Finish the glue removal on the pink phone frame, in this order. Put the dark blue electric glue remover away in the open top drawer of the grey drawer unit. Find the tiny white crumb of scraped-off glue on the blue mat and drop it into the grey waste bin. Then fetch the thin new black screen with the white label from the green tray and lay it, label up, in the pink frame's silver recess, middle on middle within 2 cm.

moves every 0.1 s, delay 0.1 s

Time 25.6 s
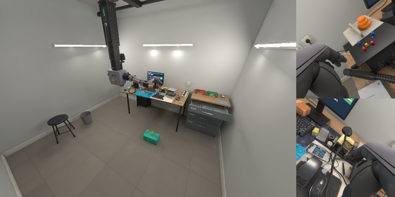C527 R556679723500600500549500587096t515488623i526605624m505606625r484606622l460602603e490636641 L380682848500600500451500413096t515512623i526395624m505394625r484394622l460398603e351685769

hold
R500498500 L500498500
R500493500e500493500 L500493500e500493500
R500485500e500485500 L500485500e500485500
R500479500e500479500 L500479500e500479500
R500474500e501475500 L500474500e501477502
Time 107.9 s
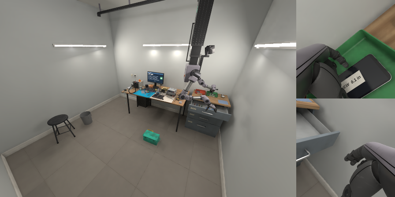C527 R733708550509599508598493483096t515488623i526605624m505606625r484606622l460602603e629662575 L844722728500600500446500416050t515498624i524411625m505456574r489460566l473462559e754647697

L498505499i500502498
L498506499t501495496i500505493
L498507499t501491491i500509489
L497507499t502487487i500509487
Li500504493
L499503501t500499503i500502502
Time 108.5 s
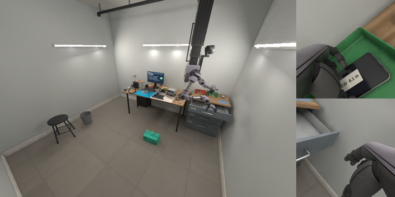C527 R733708550509599508598493483096t515488623i526605624m505606625r484606622l460602603e629662575 L844724727500600499446499416039t515490614i524416613m505456574r489460566l473462559e755646697

Lt500498506i499508504m500500498r500500498l500500498
L500501500t501496505i499510502m500500497r500500497
Lt502493501i500507498m500500497r500500497l500500497
Lt502492499i500506497m500500497r500500497
Lm500500497r500500497l500500498
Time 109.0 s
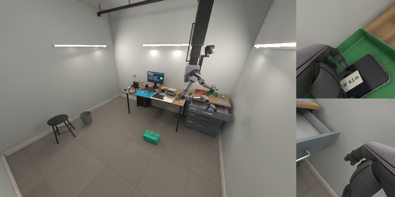C527 R734708550509599508598493483096t515488623i526605624m505606625r484606622l460602603e629662575 L845723728500600499446499416039t513491617i524419616m505456571r489460563l473462557e755645697

Lm500500497r500500497l500500498
Lm500500497r500500497l500500498
hold
Lt502491500i499509498m500500497r500499498l500499498
L498503499t502488499i499511497m500500497r500499498l500499498
L498502499i499512497
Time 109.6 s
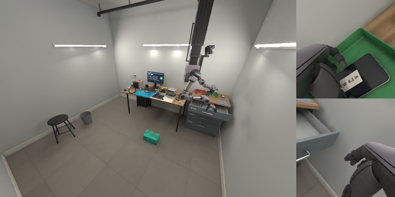C527 R734708550509599508598493483096t515488623i526605624m505606625r484606622l460602603e629662575 L845723728500600499446499416039t514491616i524418615m505456566r488459558l473462554e755645697

L498500499t502487499m500499498r500499499l500499498
L498498499r500499499
L498495499r500499499l500499499
L499490500r500499499
L500483501
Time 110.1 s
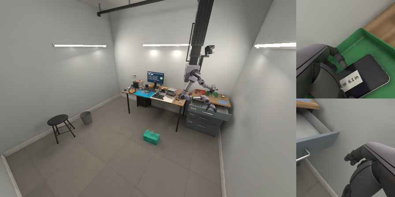C527 R733708550509599508598493483096t515488623i526605624m505606625r484606622l460602603e629662575 L844722727500600500446500416039t513491616i524418615m505455563r488458556l472460551e754647697

L501474501
L498463499500501500500
L493454497500503500500
L481454493500508501500
L469460489500513501500
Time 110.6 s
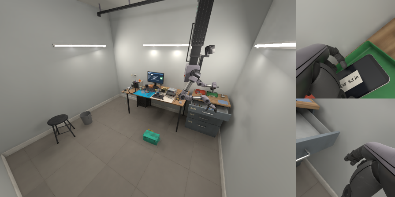C527 R733707550509599508598493483096t515488623i526605624m505606625r484606622l460602603e629662575 L843706727501600500444500417039t513491616i524418615m505455563r488457556l472460551e746652701

L459471486500517501500
L455481484500519501500
L453487483499520501500
L454489483499520501500
L453489484499520501500
